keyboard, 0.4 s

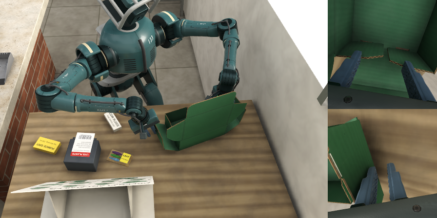R -33 974 672, 28 95 12, -89 31 -35, 17. L 268 971 788, 0 100 -1, -36 1 93, 66. Base. Camera 1061, 2 77 63, 100 -2 0

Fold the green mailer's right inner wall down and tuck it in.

R> d39 r33 w9 k5 j12 z30
